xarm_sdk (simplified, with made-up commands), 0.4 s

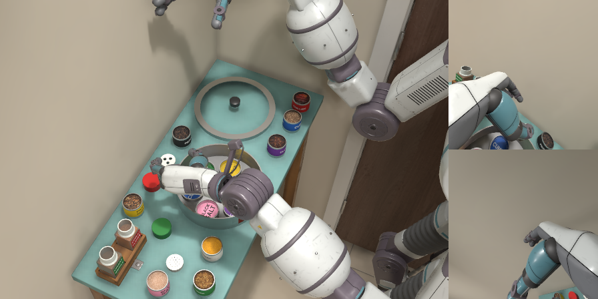R 655 -45 469, 18 98 -9, 98 -19 -11, 119, tips 21 -14 152, 30 130 154, 6 130 155. L 643 101 148, 50 -68 -53, -80 -60 3, 40, tips 22 -16 153, 21 -100 154, 8 -55 93. Camera 261 769 1248, 21 -54 -81, -93 -36 0
right.set_servo_cartesian([654.8, -45.4, 468.8, -128.3, -81.7, 27.8])
right.set_gripper_position(850)
right.move_thumb(21.3, -13.5, 151.9)
right.move_index(30.0, 129.5, 153.6)
right.move_middle(5.7, 130.2, 154.5)
left.set_servo_cartesian([642.7, 101.0, 147.7, 176.8, -57.9, -50.1])
left.set_gripper_position(289)
left.move_thumb(21.5, -16.2, 153.1)
left.move_index(21.1, -99.6, 154.3)
left.move_middle(8.4, -54.5, 93.0)

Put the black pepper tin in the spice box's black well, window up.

right.set_servo_cartesian([655.1, -45.4, 467.7, -127.9, -81.6, 27.5])
left.set_servo_cartesian([664.3, 13.7, 107.3, 179.6, -50.1, -58.2])
left.set_gripper_position(290)
left.move_thumb(21.6, -16.1, 153.1)
left.move_index(21.1, -99.7, 154.3)
left.move_middle(9.1, -54.6, 92.8)
